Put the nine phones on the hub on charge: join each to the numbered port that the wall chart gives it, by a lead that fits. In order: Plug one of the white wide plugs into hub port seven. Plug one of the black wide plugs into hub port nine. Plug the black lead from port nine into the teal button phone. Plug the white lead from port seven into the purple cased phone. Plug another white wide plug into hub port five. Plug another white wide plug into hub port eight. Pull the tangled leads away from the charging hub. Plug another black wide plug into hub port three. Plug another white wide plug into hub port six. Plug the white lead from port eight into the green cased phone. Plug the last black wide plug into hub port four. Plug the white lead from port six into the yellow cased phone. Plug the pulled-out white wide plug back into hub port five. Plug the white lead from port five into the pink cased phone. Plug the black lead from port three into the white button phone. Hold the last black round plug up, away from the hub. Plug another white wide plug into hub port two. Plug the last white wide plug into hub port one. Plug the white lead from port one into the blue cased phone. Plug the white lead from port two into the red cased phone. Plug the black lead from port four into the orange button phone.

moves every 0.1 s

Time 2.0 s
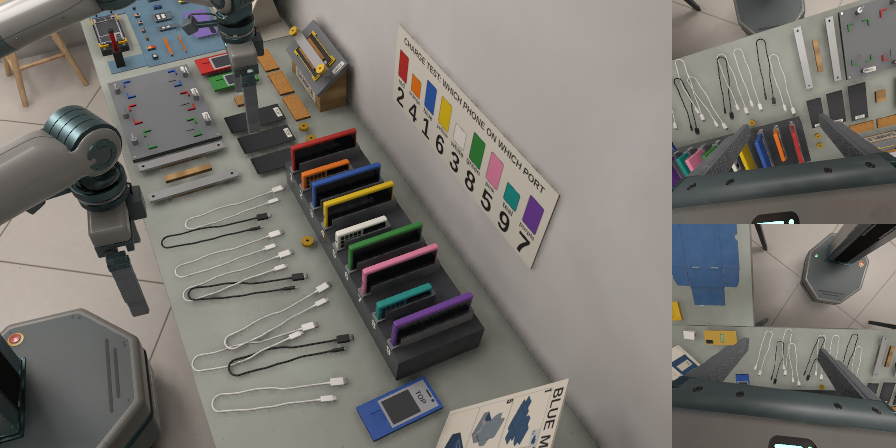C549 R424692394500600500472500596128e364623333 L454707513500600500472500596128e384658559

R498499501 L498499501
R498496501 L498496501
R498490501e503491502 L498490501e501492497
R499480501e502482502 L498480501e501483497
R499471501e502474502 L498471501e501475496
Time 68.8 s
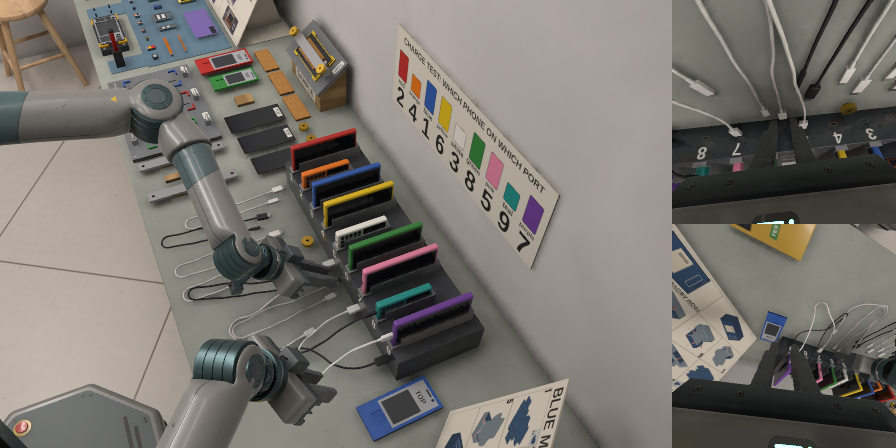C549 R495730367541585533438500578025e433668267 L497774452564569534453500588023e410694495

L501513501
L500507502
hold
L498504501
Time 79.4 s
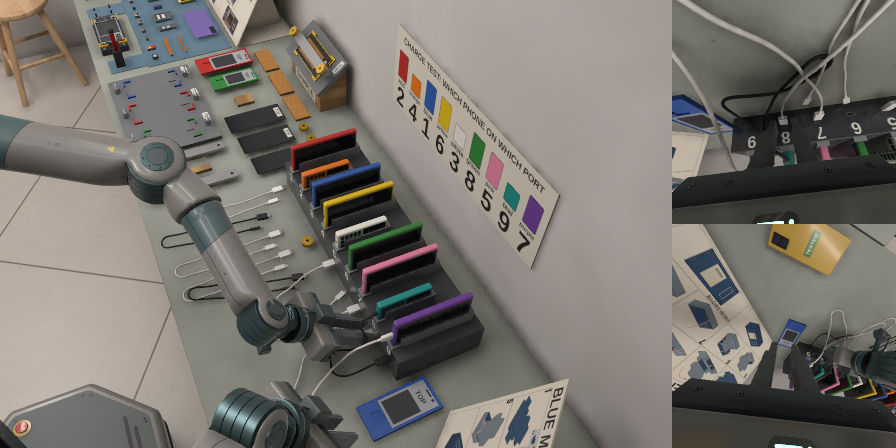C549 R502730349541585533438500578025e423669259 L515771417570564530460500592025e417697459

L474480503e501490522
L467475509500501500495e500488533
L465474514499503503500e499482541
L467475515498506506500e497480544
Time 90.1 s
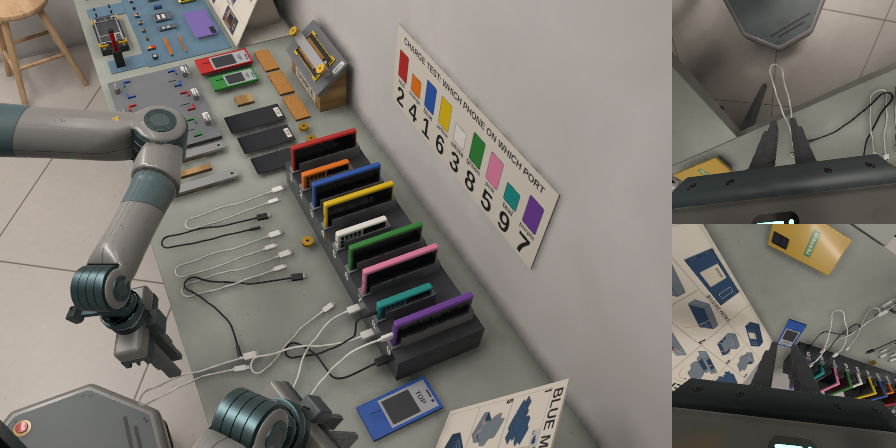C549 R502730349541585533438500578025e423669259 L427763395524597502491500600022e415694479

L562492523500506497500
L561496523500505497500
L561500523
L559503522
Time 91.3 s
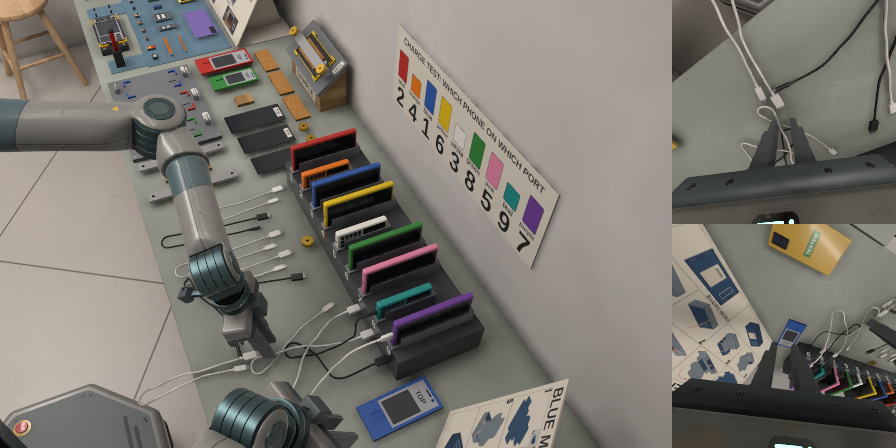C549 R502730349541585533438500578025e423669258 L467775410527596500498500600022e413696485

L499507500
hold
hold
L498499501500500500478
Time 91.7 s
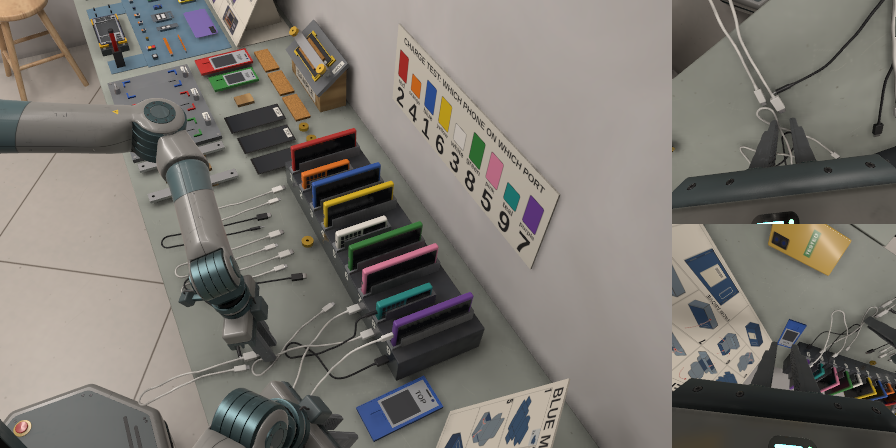C549 R502730349541585533438500578025e423669258 L467777409527596500498500600022e413697485

hold
hold
hold
L499499500
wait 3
L499490503500500500525
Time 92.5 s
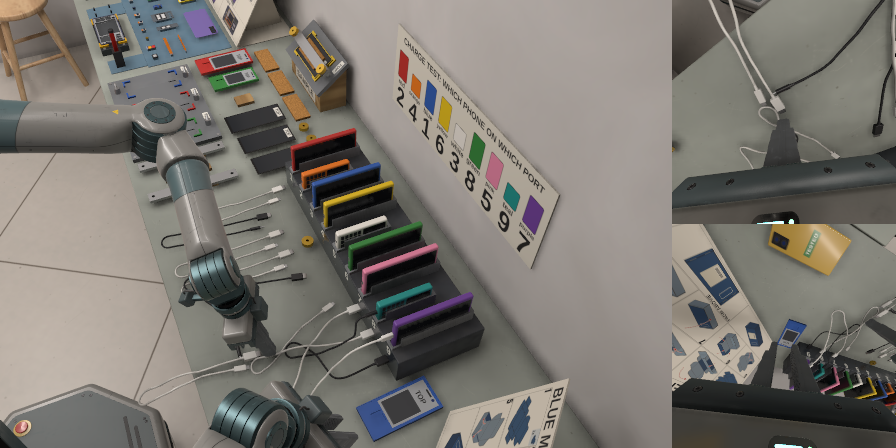C549 R502730349541585533438500578025e423669258 L467777409527596500498500600000e413697485

L500481506
L503473515500499501500
L506470524500498503500
L511471538500496504500
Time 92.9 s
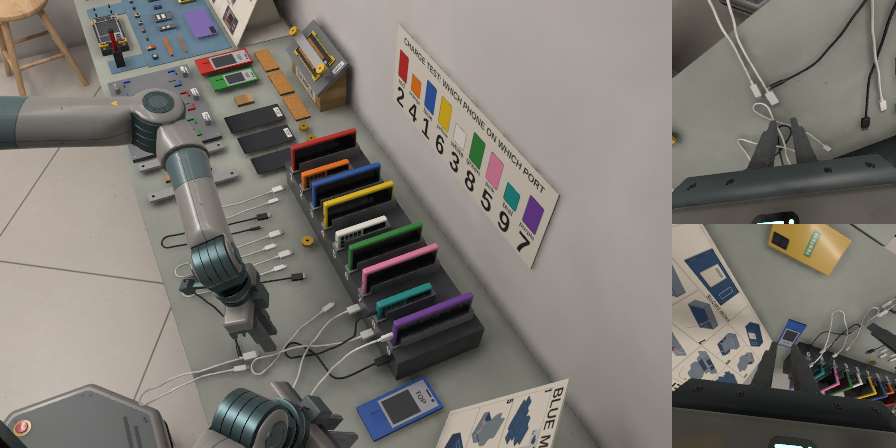C549 R502730349541585533438500578025e423669258 L468770413526597501497500600025e413692488

L514475549500495505500
L516481557499494506500
L517485561499494507500
L517490561499494507500
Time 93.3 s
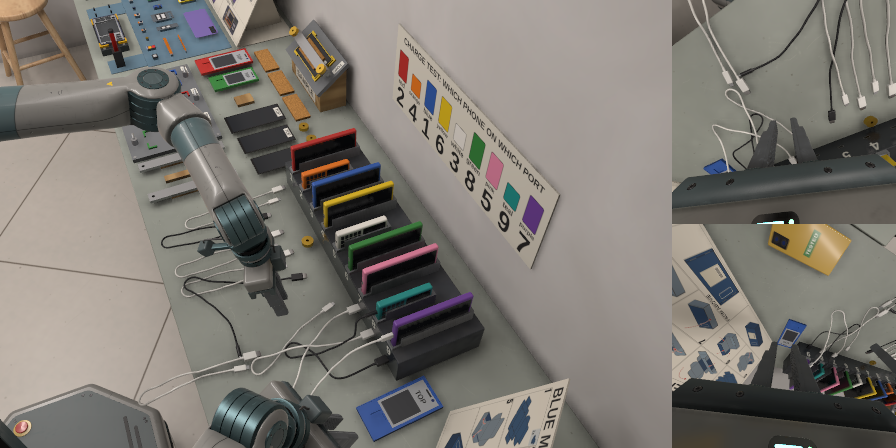C549 R502730349541585533438500578025e423669258 L474763430519598502491500600025e411687498

L516493558499495507500
L515497553499495506500
L513500548500496505500
L511503541500496504500
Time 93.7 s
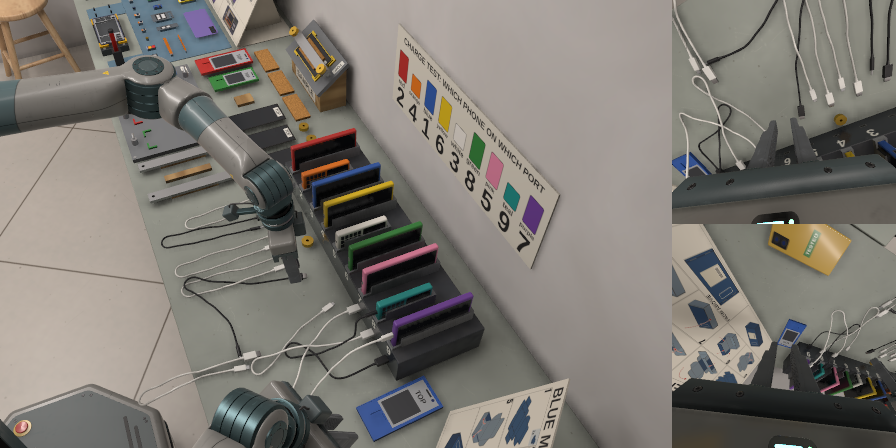C549 R502730349541585533438500578025e423669258 L479762448512599501485500599025e408685504

L509506534500497503500
L506509524
L503511515500498501500
hold
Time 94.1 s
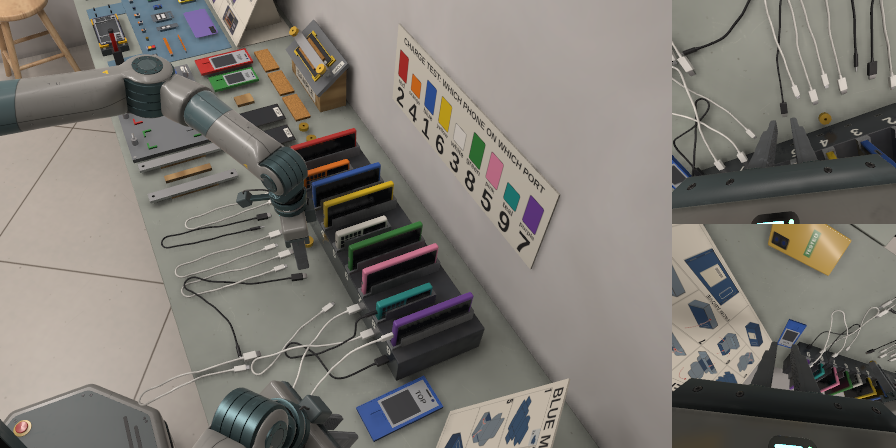C549 R502730349541585533438500578025e423669258 L482765458509600501483500598025e407686506

L499504504
L499501501
hold
hold
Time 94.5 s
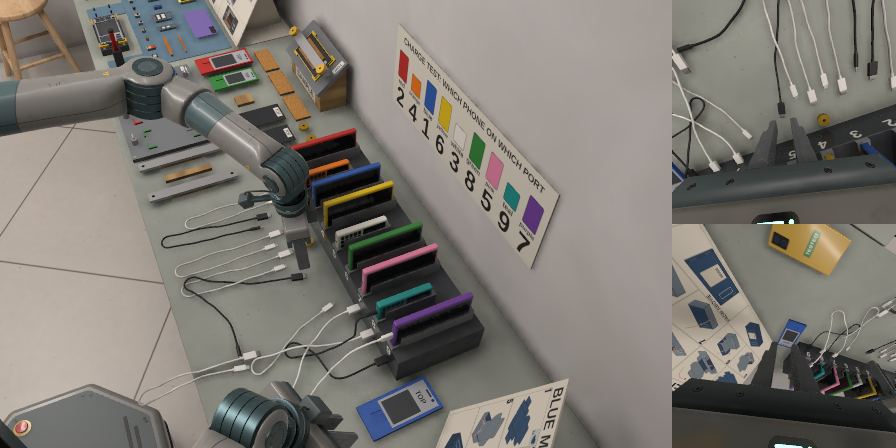C549 R502730349541585533438500578025e423669258 L482766458508600502482500598025e407687506

hold
L493501502501498495496
L487504504502495489500
L482506507504492485500
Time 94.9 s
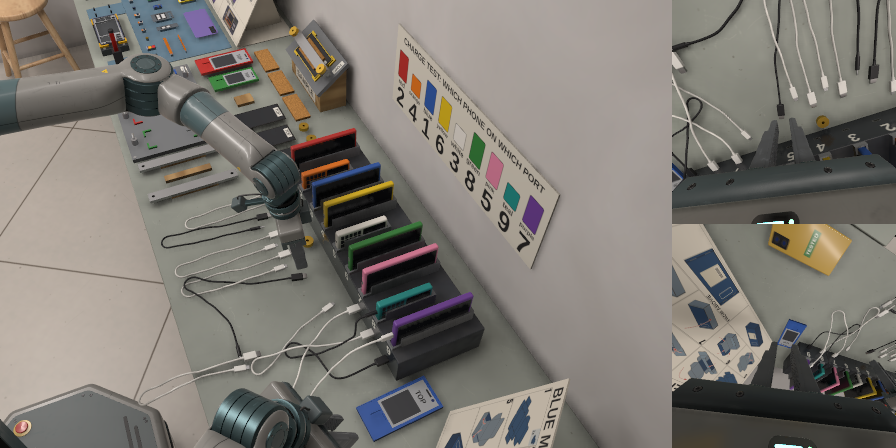C549 R502730349541585533438499578025e423669258 L480767459515599504478500598021e405687509

L479508508504491483500e480511528
L479509507505490482500
L479511507505490482500
L480513506506490483500
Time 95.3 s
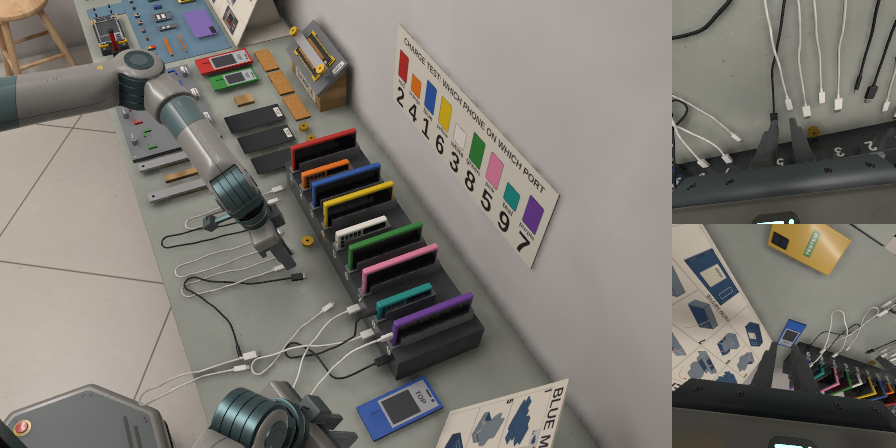C549 R502730349541585533438500578025e423669258 L474770462534593512467499595021e399691518

L481516506505491484500
L484517505505493487500
L487516504504495490500
L492514502
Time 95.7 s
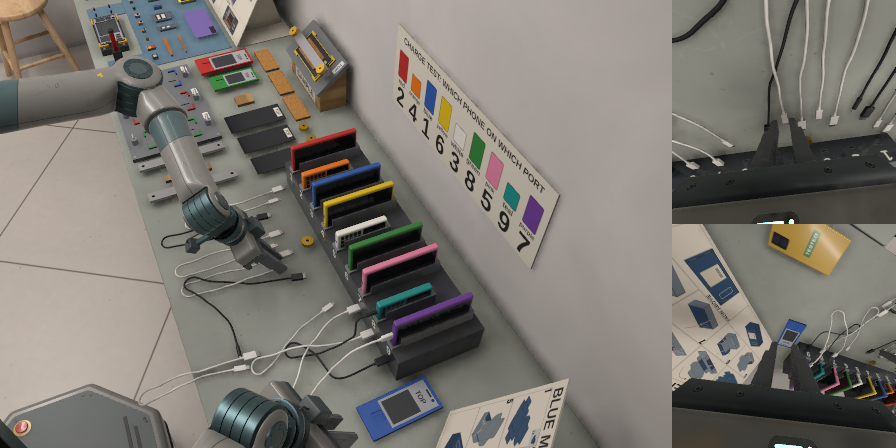C549 R502730349541585533438500578025e423669258 L469776463546587520460500592021e395697520

L495511501501498497500
hold
hold
L499500501
hold
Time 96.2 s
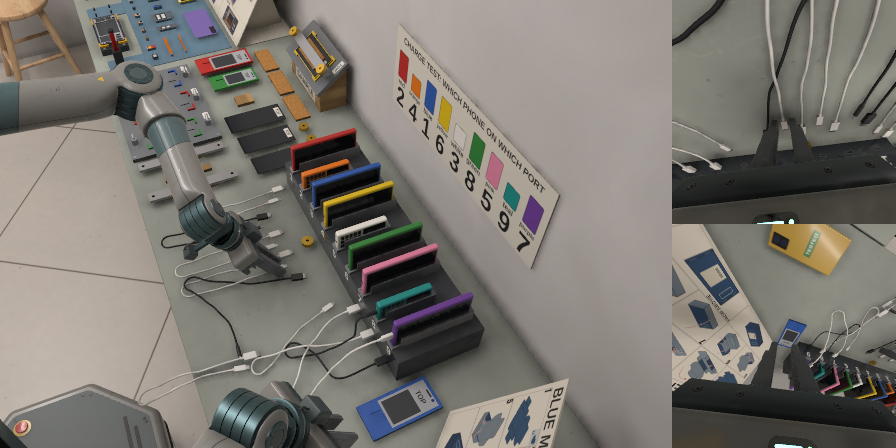C549 R502730349541585533438500578025e423669258 L468778463547586521459500591021e394699520

L499500501500500500479
hold
hold
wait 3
L499493500500501500500
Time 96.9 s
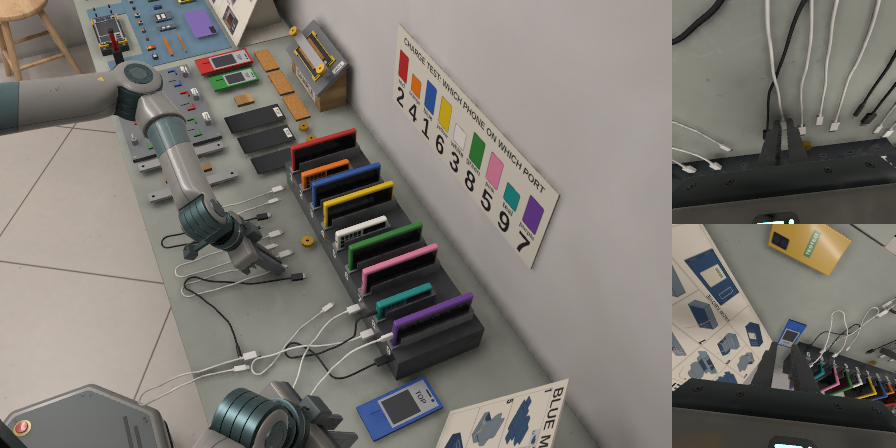C549 R502730349541585533438500578025e423669258 L468778463547586521459500591011e394699520

L500486498
L502477492500505499500
L504473484500509499500
L508477473501514499500
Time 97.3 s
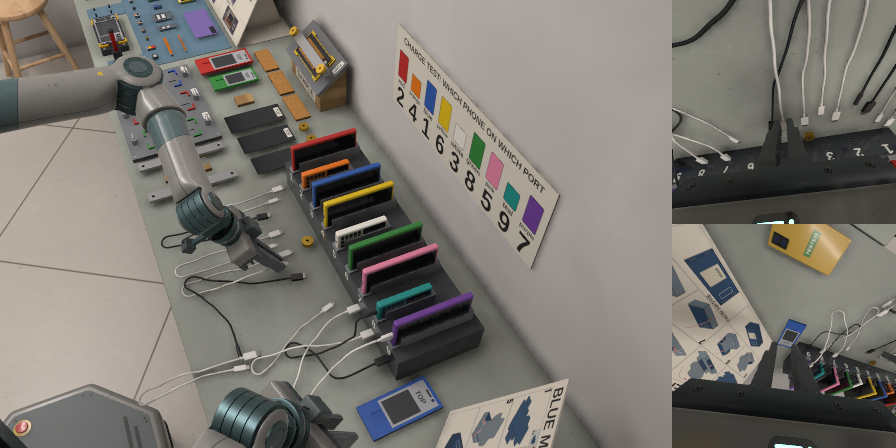C549 R502730349541585533438500578025e423669258 L469772460549585518465500594011e395696520

L511486466501518499500
L512499464500519499500
L510510467500518498500
L507517476499514498500
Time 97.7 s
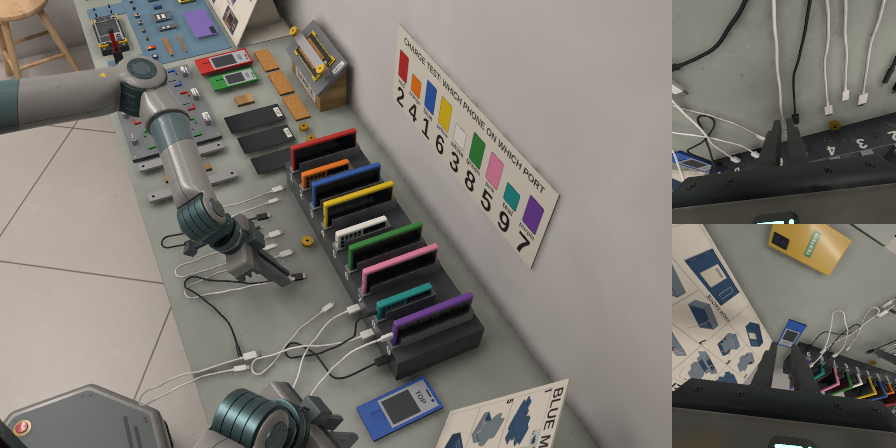C549 R502730349541585533438500578025e423669258 L473772449552585509485499599011e399694516

L504520484500509499500
L501518492
L500514496500502500510
L499508499
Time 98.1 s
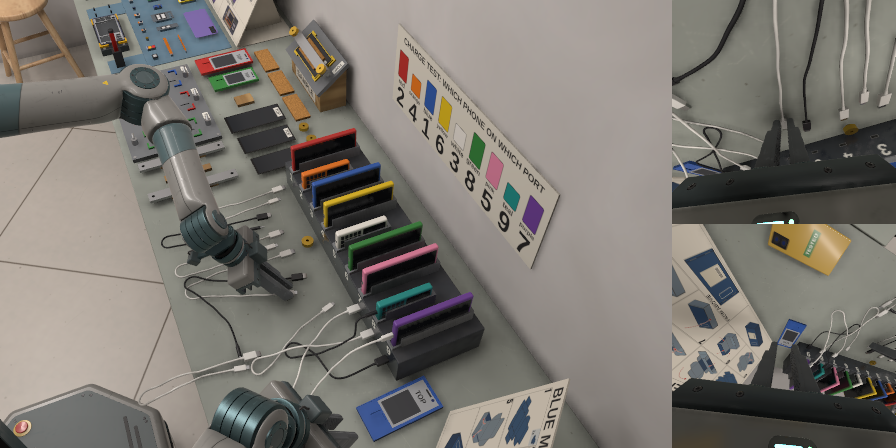C549 R502730349541585533438500578025e423669258 L474778445553585506490499600021e399697514

hold
hold
hold
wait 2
L501494504499500504504
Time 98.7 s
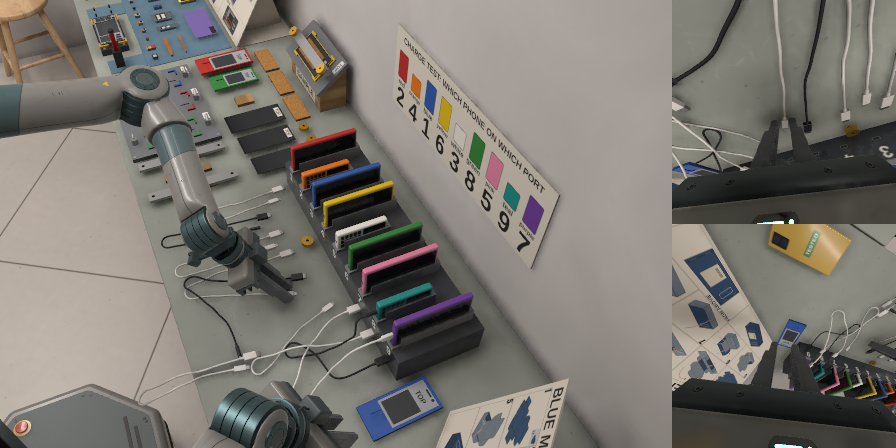C549 R502730349541585533438500578025e423669258 L474778445553585505491500600021e399698514

L504488509499499509500
L508480514498498514500
L510475517498498518500
L510473518497498520500
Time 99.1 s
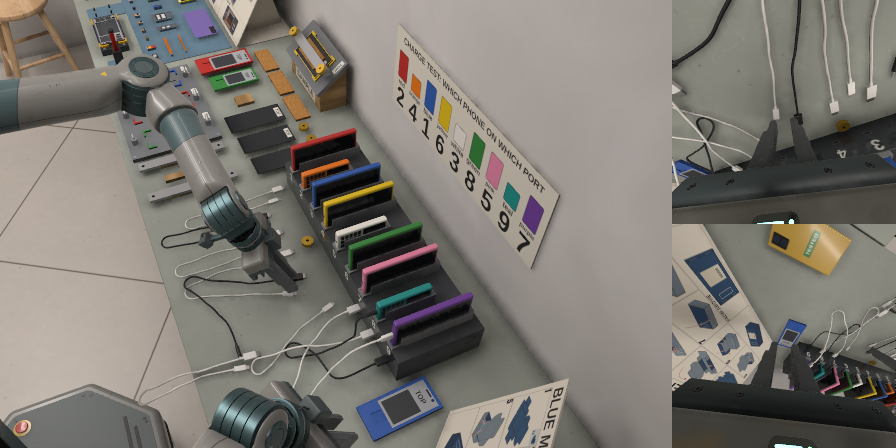C549 R502730349541585533438500578025e423669258 L477773450539592505489500599025e401691514

L510472519497498521500
L509476519497498521500
L509481517497498519500
L507490513497498515500
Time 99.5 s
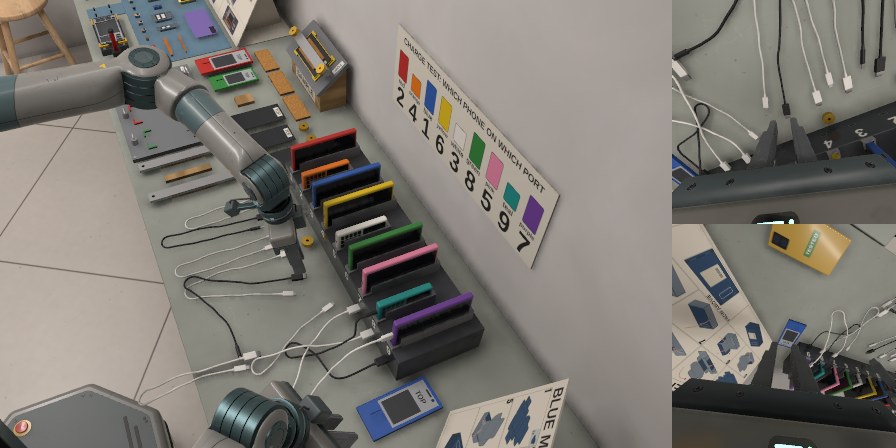C549 R502730349541585533438500578025e423669258 L481765456516599502486500599025e405684509

L504498510498499511500
L502502506
hold
L499500501
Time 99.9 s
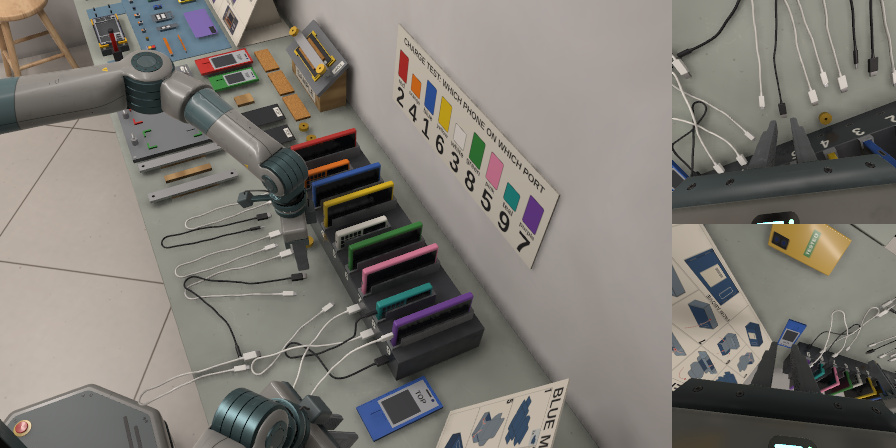C549 R502730349541585533438500578025e423669258 L482766458509600501486500599025e407684506

hold
hold
L497502501502499493500
L495506500503499485500
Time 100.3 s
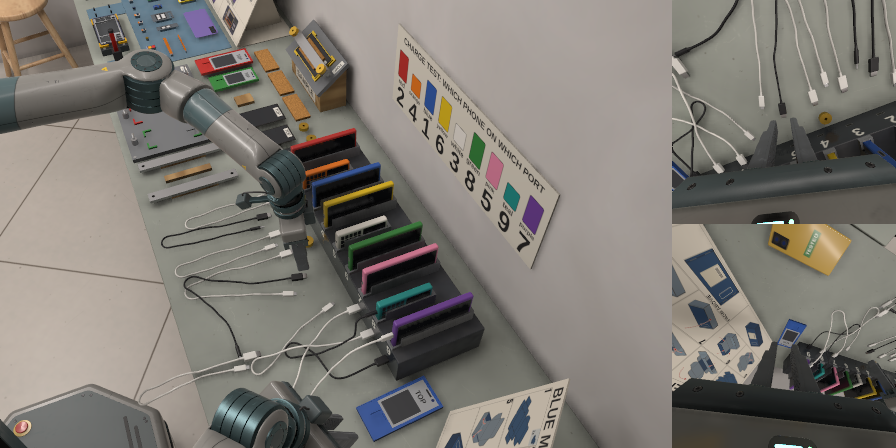C549 R502730349541585533438500578025e423669258 L482766458512599502485499599025e407684506

L493509500503499479500
L492511499503500477500
L492514499503500477500
L492516498503500477500
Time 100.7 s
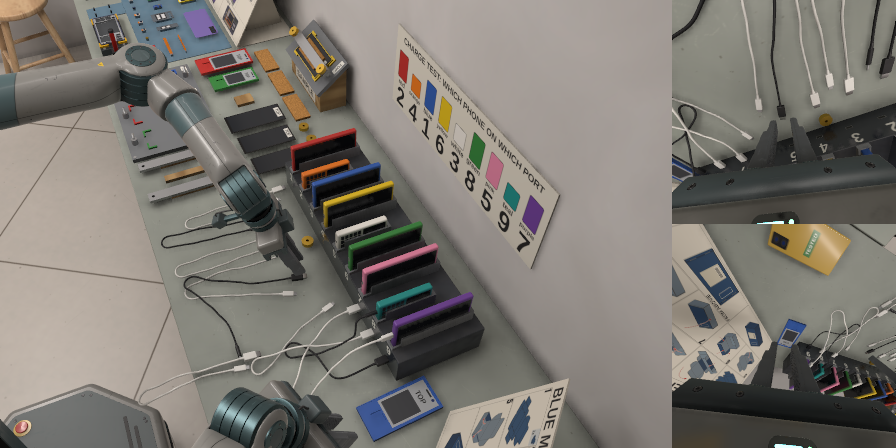C549 R502730349541585533438500578025e423669258 L480771458537593507485499599025e401686515

L493519497502500480500
L494519498502499484500
L496517498501500490500
L497513500
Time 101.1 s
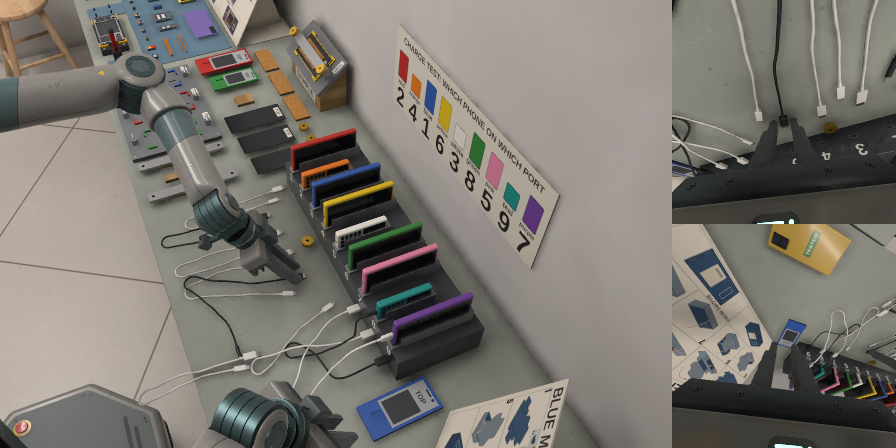C549 R502730349541585533438500578025e423669258 L478777457552585509484500599025e397694518

hold
L498503500500500499500
hold
L499500500500500500475
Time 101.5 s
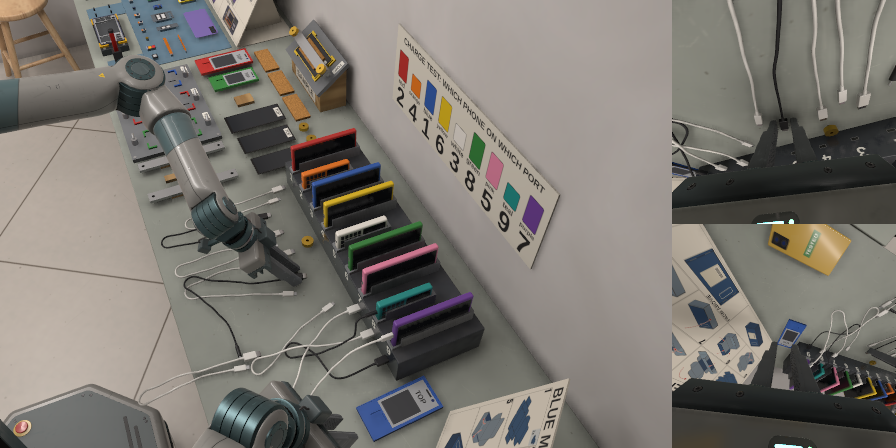C549 R502730349541585533438500578025e423669258 L478778457553584509484500599025e397695518

L499501500500500500500
hold
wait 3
L499494501500499500500
L498486503
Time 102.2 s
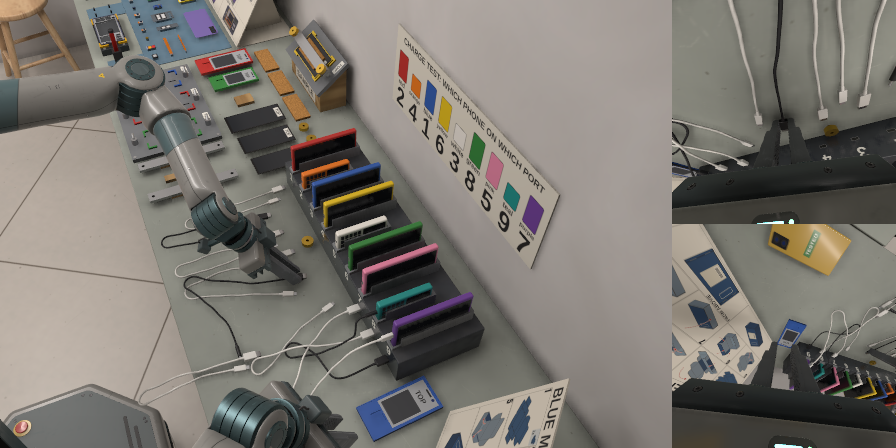C549 R502730349541585533438500578025e423669258 L478778457553584509484500599015e397695518

L497476508500497500500
L495471516500495500500
L491475529500492500500
L488483541500490500500
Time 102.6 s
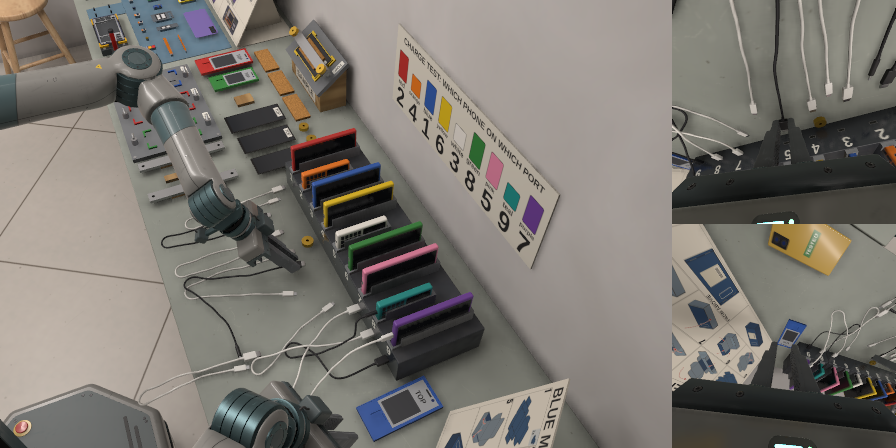C549 R502730349541585533438500578025e423669258 L477770461553584511479500598015e395690522

L487495550500489501500
L487504552500488501500
L492508549500489500500
L497509543500491500500
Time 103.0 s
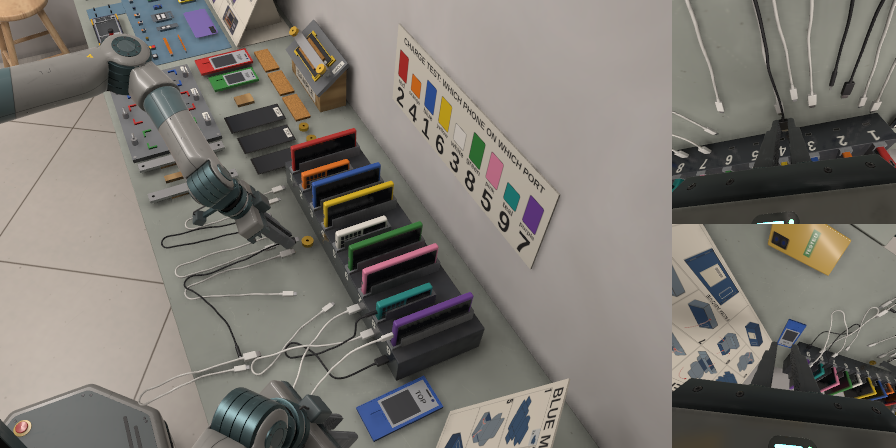C549 R502730349541585533438500578025e423669258 L474770478550584518467500594015e389690530

L504506536500493500500
L508504528
L510502520500497500500
L509501512
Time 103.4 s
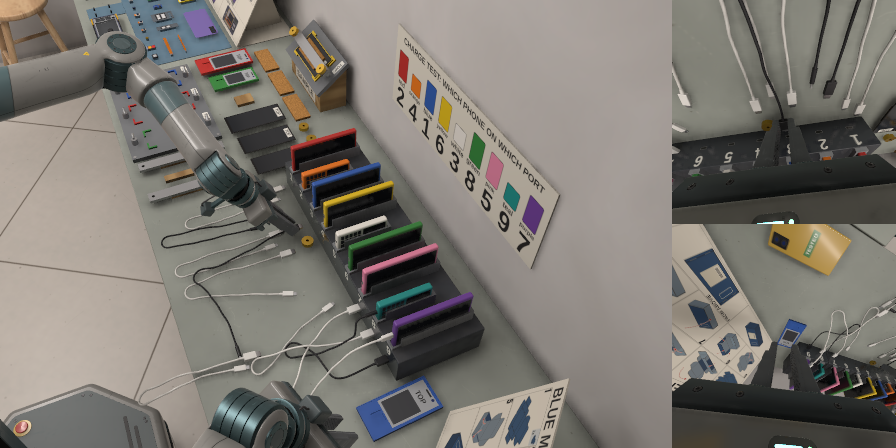C549 R502730349541585533438500578025e423669258 L476772488549585521461500592015e386690532

L506500507
hold
hold
hold
L502499502
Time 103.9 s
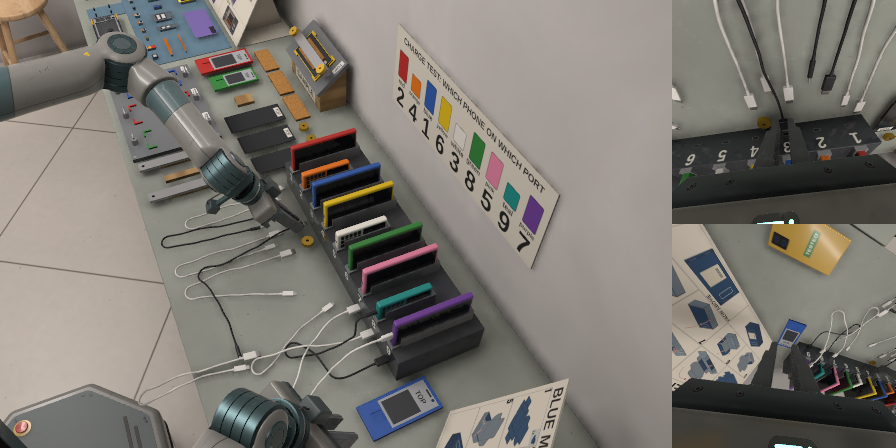C549 R502730349541585533438500578025e423669258 L478773490549585521460500592015e386690532

L506500503
L507500503
L506499503
L505499503
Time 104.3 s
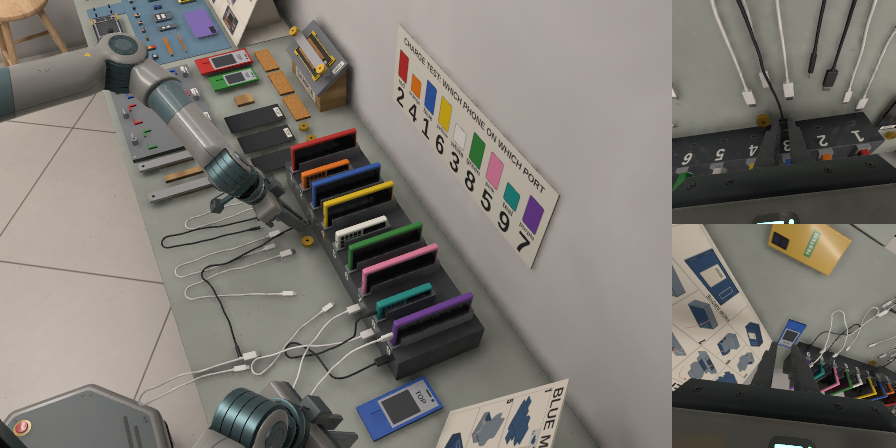C549 R502730349541585533438500578025e423669258 L480773490549585521460500592015e387690531

L504499503
L504499503
L504499503
L506499504
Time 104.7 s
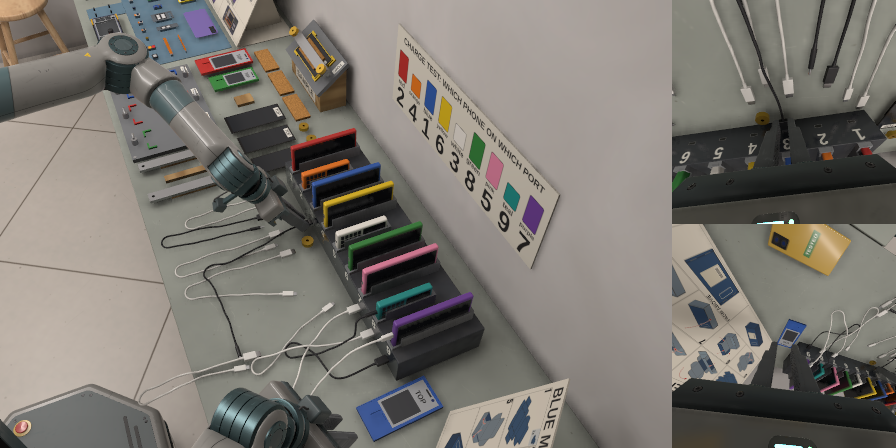C549 R502730349541585533438500578025e423669258 L481773491549585521460500592015e388690531

L508499505
L510499505
L511499506
hold
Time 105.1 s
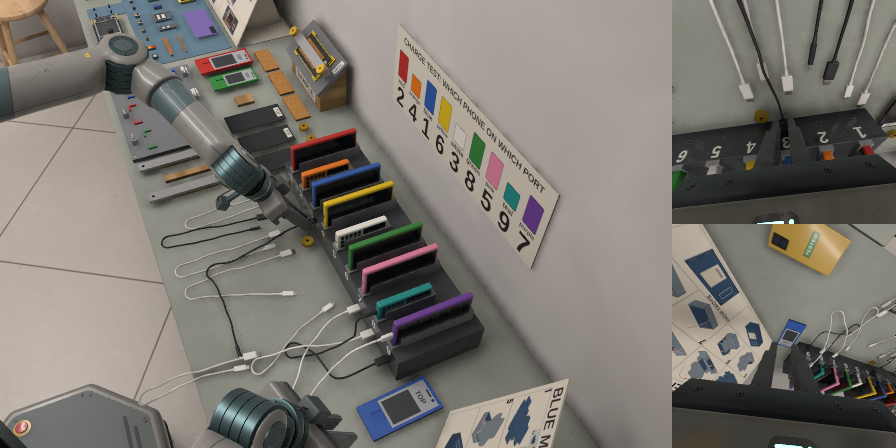C549 R502730349541585533438500578025e423669258 L483773492548585521460500592015e388690530

hold
L504499502
L501499501
L500499501
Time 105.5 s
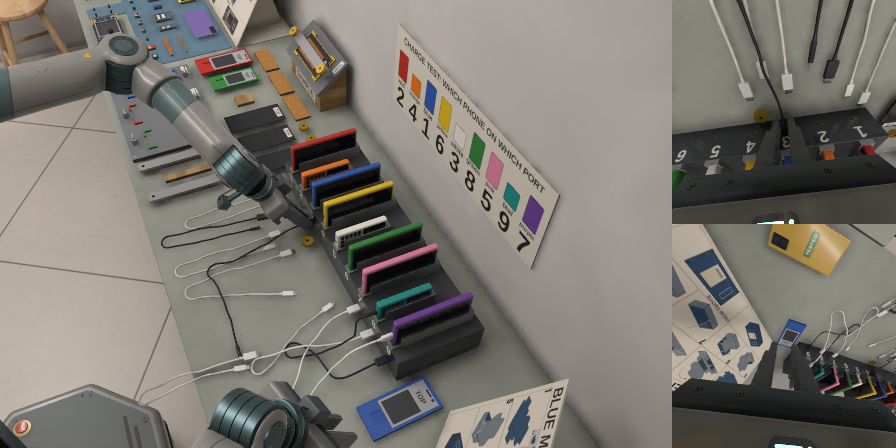C549 R502730349541585533438500578025e423669259 L483773492548585521460500592015e388690530

L499499500
hold
hold
hold
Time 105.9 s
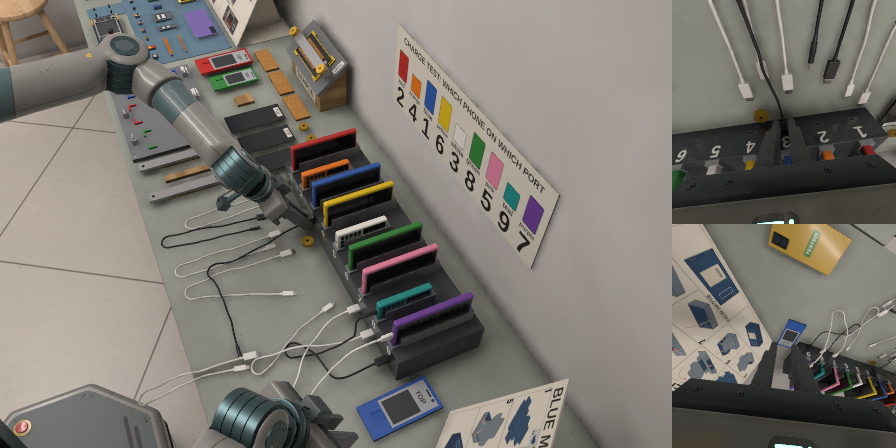C549 R502730349541585533438500578025e423669258 L483773492549585521460500592015e388690530

L502500502502501495500
L504500502503501492500
L507500503
L508499504
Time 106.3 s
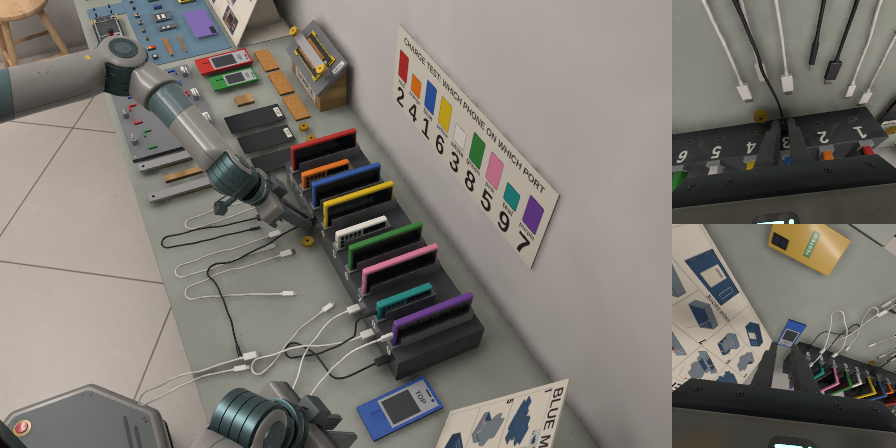C549 R502730349541585533438500578025e423669258 L483773492553582523461500592015e387692530

L508499504
hold
hold
L508499504501500497500
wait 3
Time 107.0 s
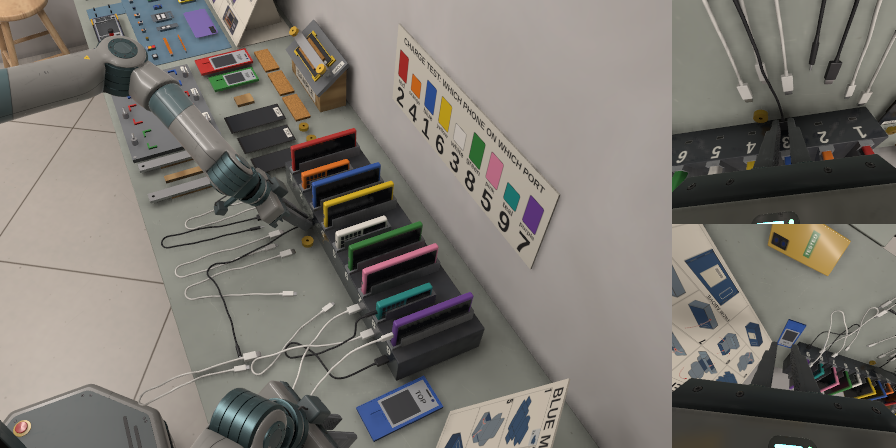C549 R502730349541585533438500578025e423669259 L483773492553582523460499592015e388692530

L504499502
L500499501
L498499500
L498499499
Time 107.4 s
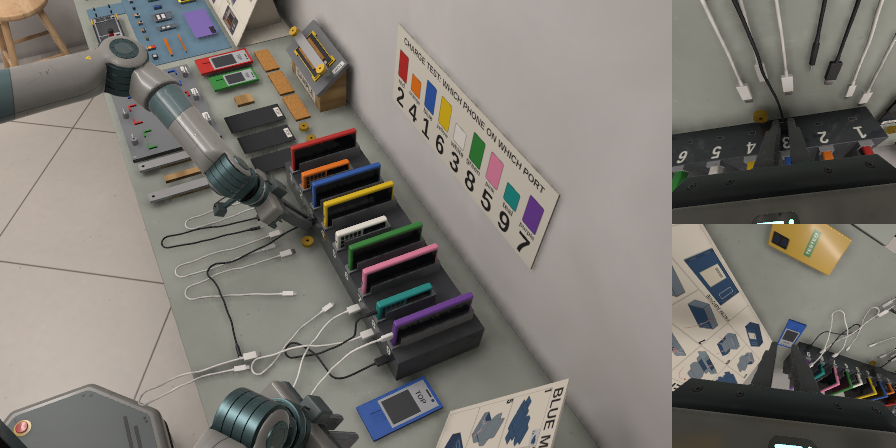C549 R503730349541585533438500578025e423669259 L483773492554581524461500592015e387692531

L498499499
hold
hold
hold
L499499500
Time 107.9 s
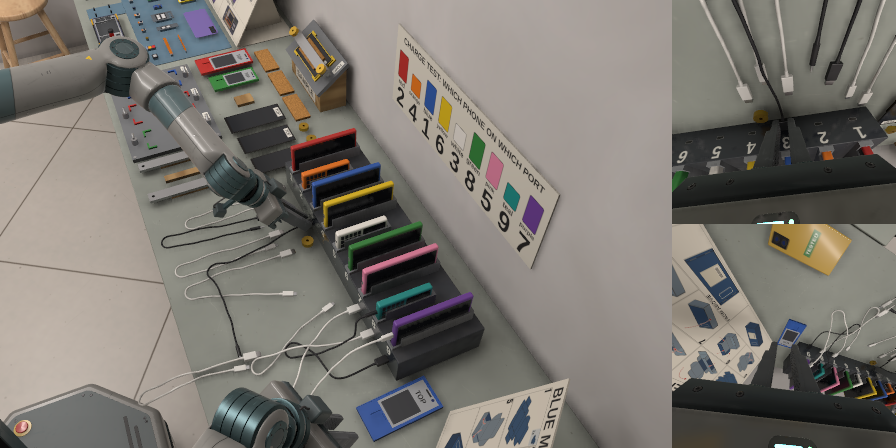C549 R502730349541585533438500578025e423669258 L483773492555580524460500592015e387692531

L499499500499500500511
hold
hold
hold
L498498501
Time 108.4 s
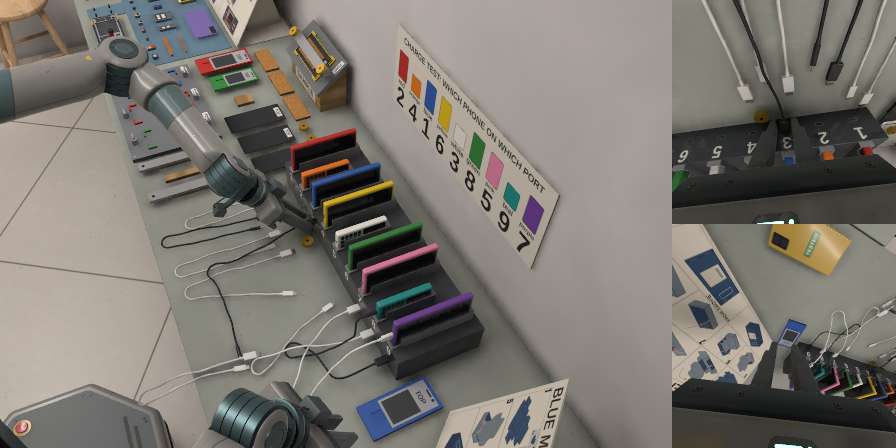C549 R502730349541585533438500578025e423669258 L483773491555581523460500592026e387692531

L494491498
L488482496
L482471493
L478462491
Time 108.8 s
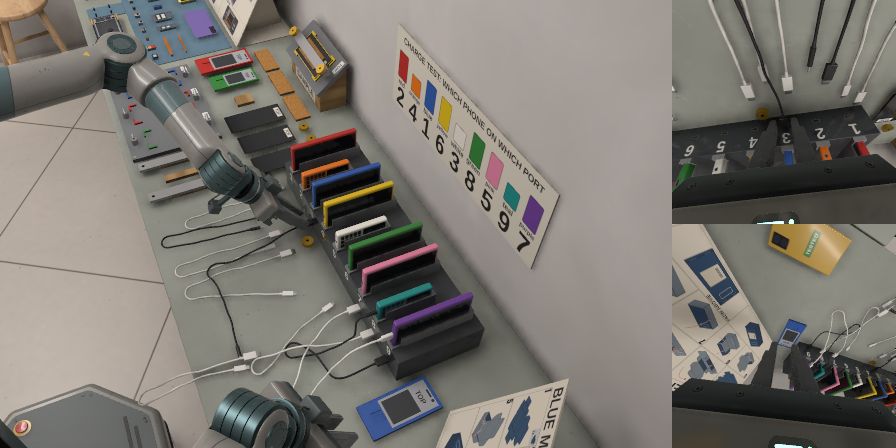C549 R502730349541585533438500578025e423669258 L480769490555580523460500592026e385690533

L478453488499500504500
L481448486497500508500
L488452484495501514500
L494461482492501518500
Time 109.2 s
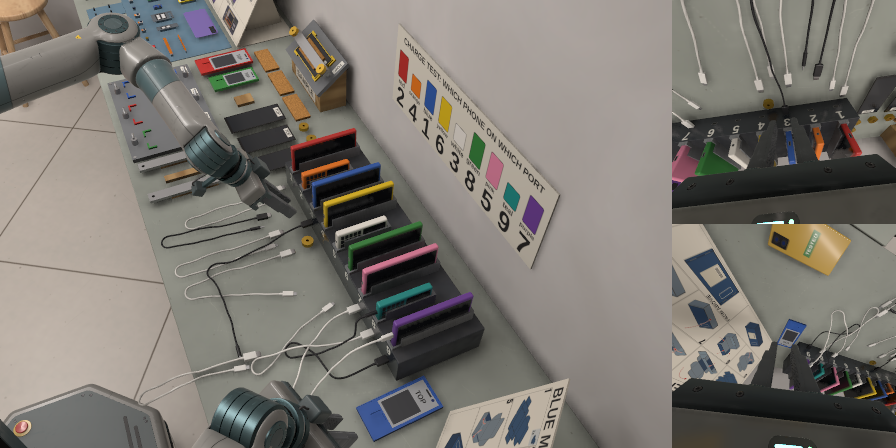C549 R502730349541585533438500578025e423669258 L474753486549584521461500592026e385679534

L499471481491502522500
L501479480490502523500
L502493480490502523500
L502509481490501522500
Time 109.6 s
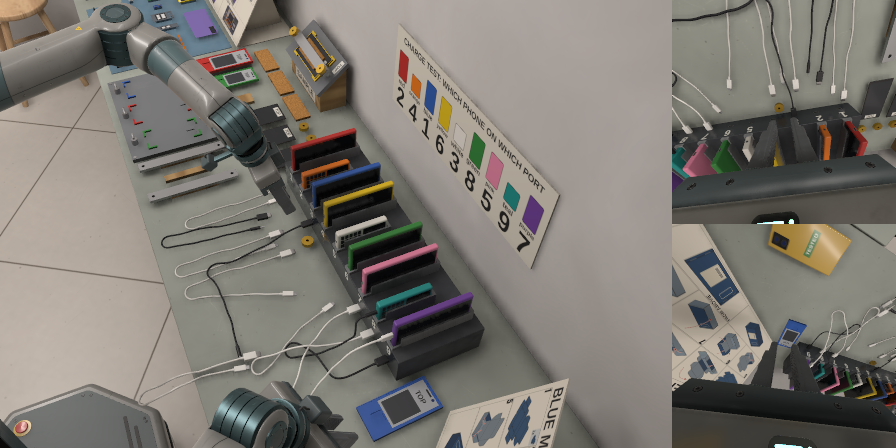C549 R502730349541585533438500578025e423669258 L474746480526596511462500593026e392672528

L502526485492501518500
L501538490495501512500
L500541494497501507500
L499538497
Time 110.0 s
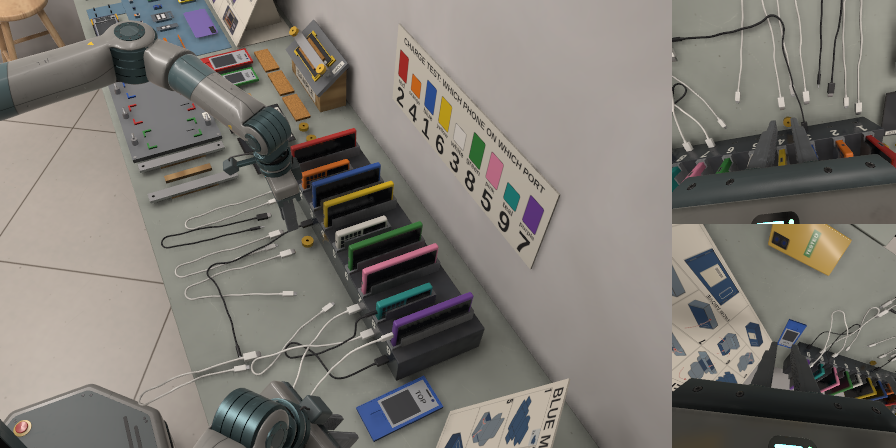C549 R502730349541585533438500578025e423669258 L475756476509599504464500593026e398678520

L498530499499500501500
L499523500
L499514500
L499506500
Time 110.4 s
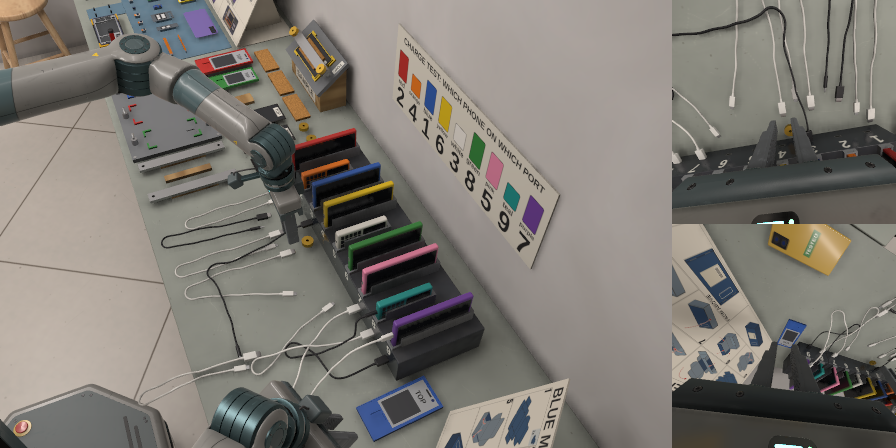C549 R502730349541585533438500578025e423669258 L475765475508600503464500593026e399683519

hold
hold
hold
L497502500503500493500
